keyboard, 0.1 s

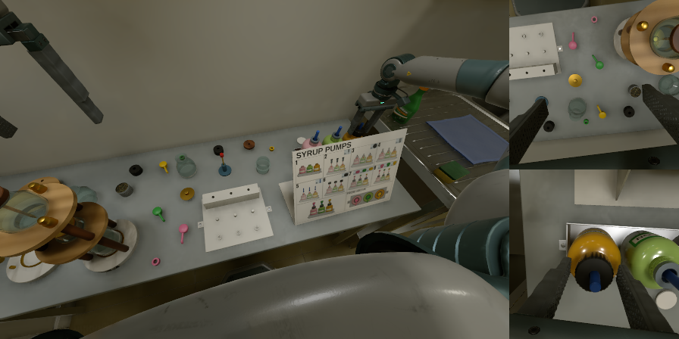R 448 540 580, 0 100 -1, -99 0 -15, 62. L -354 209 247, 0 100 0, -97 0 -26, 128. Base. Head -15 55. Camera 1489, 0 82 57, 100 0 0

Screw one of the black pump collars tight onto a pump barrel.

-
